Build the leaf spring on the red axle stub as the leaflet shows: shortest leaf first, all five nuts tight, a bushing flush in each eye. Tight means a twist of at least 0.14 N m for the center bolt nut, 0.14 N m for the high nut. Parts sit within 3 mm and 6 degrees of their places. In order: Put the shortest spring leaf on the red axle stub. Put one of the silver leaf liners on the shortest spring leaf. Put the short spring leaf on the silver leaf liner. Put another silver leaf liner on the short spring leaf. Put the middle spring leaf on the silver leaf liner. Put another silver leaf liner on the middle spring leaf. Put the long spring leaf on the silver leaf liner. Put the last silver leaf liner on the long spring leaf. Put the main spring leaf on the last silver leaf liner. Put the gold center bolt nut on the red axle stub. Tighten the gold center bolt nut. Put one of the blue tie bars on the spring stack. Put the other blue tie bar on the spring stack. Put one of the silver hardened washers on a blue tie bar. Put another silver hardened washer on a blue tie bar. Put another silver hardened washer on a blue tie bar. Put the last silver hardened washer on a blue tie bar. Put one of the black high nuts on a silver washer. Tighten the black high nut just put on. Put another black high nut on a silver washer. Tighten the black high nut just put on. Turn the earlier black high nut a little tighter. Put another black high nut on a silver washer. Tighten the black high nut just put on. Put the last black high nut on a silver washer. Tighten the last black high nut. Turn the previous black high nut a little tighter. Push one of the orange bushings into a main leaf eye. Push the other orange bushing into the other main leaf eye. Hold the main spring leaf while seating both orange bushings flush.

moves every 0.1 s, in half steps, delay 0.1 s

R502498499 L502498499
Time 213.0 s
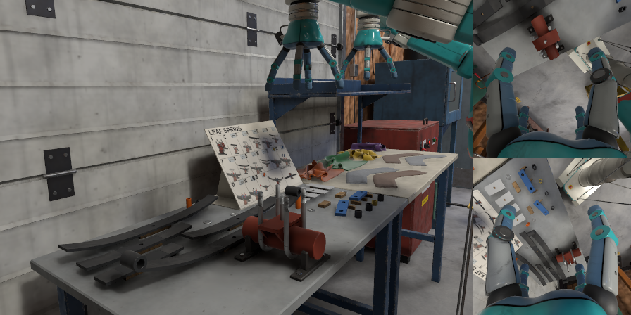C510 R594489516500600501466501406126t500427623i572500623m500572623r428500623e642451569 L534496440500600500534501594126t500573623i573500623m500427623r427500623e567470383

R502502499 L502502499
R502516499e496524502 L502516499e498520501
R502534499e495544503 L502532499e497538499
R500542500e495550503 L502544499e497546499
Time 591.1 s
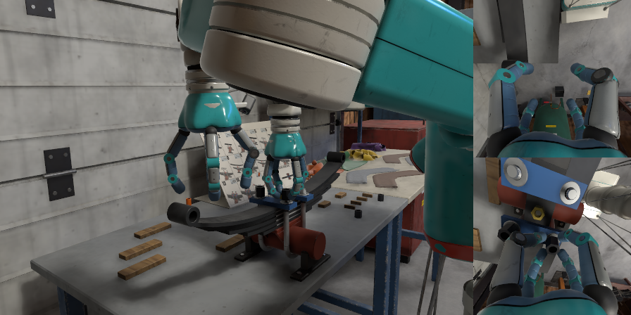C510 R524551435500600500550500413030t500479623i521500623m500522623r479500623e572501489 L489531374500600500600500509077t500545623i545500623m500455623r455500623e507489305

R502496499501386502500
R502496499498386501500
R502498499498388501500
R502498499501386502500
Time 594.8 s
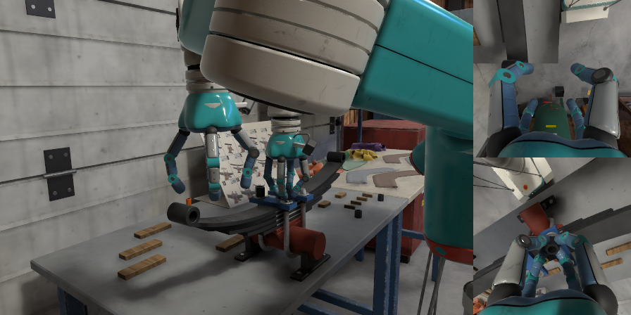C510 R524551435500600500413500549014t500486622i514500623m500514622r487500623e572500489 L489531374500600500600500510077t500545623i545500623m500455623r455500623e507490305

R500494500500616500500
R500494500500618500500
R500496500500616500500
R500494500500616500500e499502498
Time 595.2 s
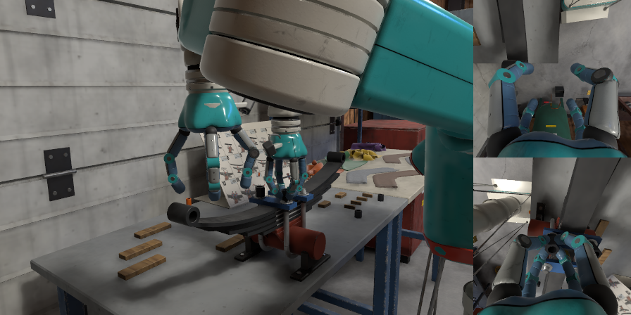C510 R524551435500600500483500598014t500486622i514500623m500514622r487500623e572499490 L489531374500600500600500510077t500545623i545500623m500455623r455500623e507490305

R500494500500616500500
R500496500500618500500
R500494500500618500500
R498494501502616499500
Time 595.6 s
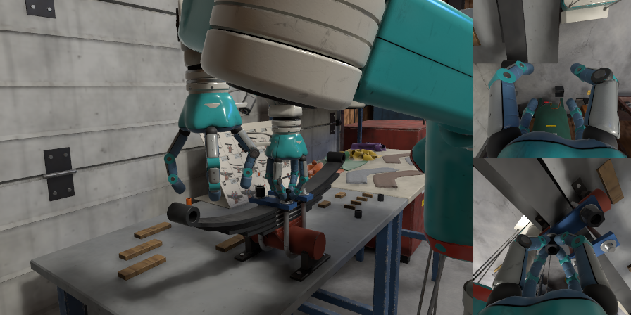C510 R524551435500600500566500575014t500486622i514500623m500514622r487500623e572499490 L489531374500600500600500509077t500545623i545500623m500455623r455500623e507489305

R498494501502616499500
R500494500500616500500
R501494502500616500500
R501494502500618500500
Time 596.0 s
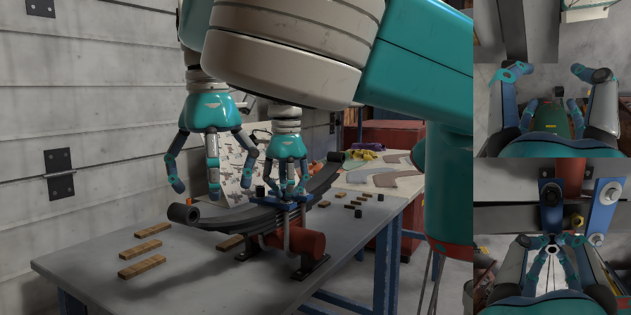C510 R524551435500600500599500486014t500486622i514500623m500514622r487500623e572498489 L489531374500600500600500509077t500545623i545500623m500455623r455500623e507489305

R501494502502618499500
R501494502502616499500
R501494502500616500500
R501494502500618500500
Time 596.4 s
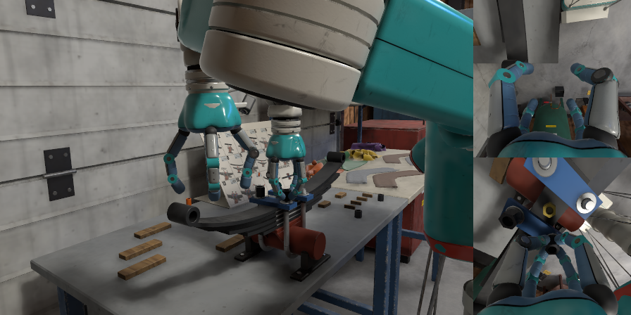C510 R524551435500600501561500420014t500486622i514500623m500514622r487500623e572497489 L489531374500600500600500509077t500545623i545500623m500455623r455500623e507489305

R501494502499618498500
R501494502499616498500
R501494502502608499500
R503494500502566499500
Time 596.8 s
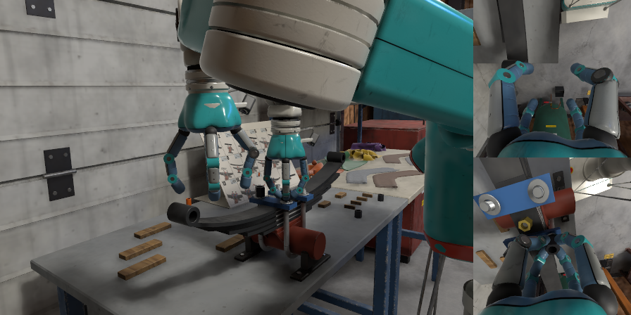C510 R524552435500600500477500403014t500486622i514500623m500514622r487500623e572496490 L489531374500600500600500509077t500545623i545500623m500455623r455500623e507489305

R502494499500522500500
hold
hold
hold
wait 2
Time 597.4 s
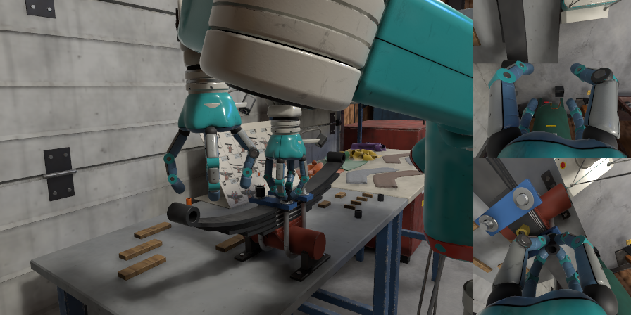C510 R524552435500600500459500409014t500486622i514500623m500514622r487500623e572496489 L489531374500600500600500510077t500545623i545500623m500455623r455500623e507489305

R503492500
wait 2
R503492500500494500500t500508496i488500493m500488494r513500493
R503492500500486500500t500499500i499500500m500499500r501500500
R503492500500470500500t500498500i501500500m500501500r499500500
R502494499500450500500t500498500i502500500m500502500r498500500
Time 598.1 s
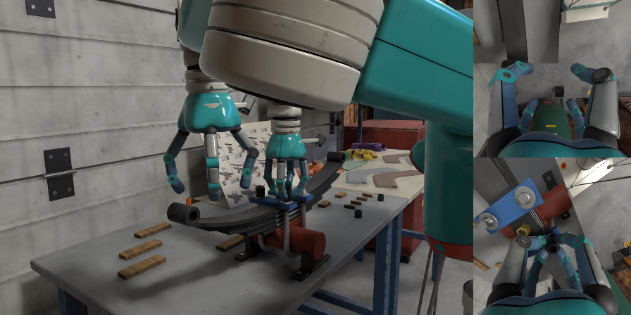C510 R524551435500600500463500407016t500485623i515500623m500515623r486500623e572496489 L489531374500600500600500510077t500545623i545500623m500455623r455500623e507489305

R502496499500422500500t500497499i503500499m500503499r497500499
R503496497500398503500t500495500i505500499m500505499r494500499
R503496497500388503500m500504500r493500499
R502496499500386500500t500497501m500503501r496500500
